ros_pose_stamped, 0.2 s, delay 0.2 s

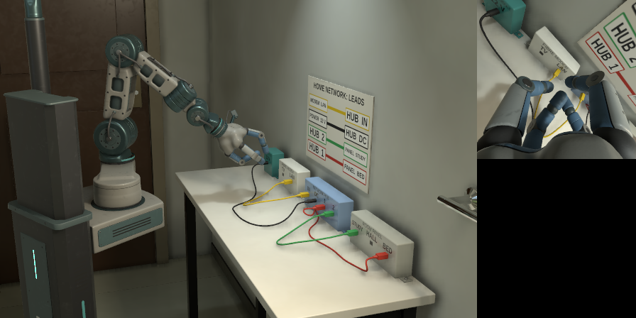R 497 -176 135, 66 -39 -64, -52 -86 -1, 22, tips 0 -20 157, 34 0 157, 0 20 157, 12 0 137. Base. Camera -939 -1351 666, 72 63 -28, 66 -75 0
pose: {position: {x: 0.4965, y: -0.1755, z: 0.1354}, orientation: {x: 0.873, y: -0.244, z: 0.408, w: 0.111}}
gripper: {position: 0.0218}
thumb: {thumb_x: 0.0000, thumb_y: -0.0204, thumb_z: 0.1573}
index: {index_x: 0.0345, index_y: 0.0000, index_z: 0.1571}
middle: {middle_x: 0.0000, middle_y: 0.0204, middle_z: 0.1572}
ring: {ring_x: 0.0117, ring_y: 0.0000, ring_z: 0.1372}
base: {forward: 0.0000, left: 0.0000, turn_left: 0.000}

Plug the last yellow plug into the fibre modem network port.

pose: {position: {x: 0.4861, y: -0.1689, z: 0.1453}, orientation: {x: 0.873, y: -0.244, z: 0.408, w: 0.111}}
gripper: {position: 0.0987}
thumb: {thumb_x: 0.0000, thumb_y: -0.0641, thumb_z: 0.1574}
index: {index_x: 0.0646, index_y: 0.0000, index_z: 0.1571}
middle: {middle_x: 0.0000, middle_y: 0.0640, middle_z: 0.1574}
ring: {ring_x: -0.0647, ring_y: 0.0000, ring_z: 0.1575}
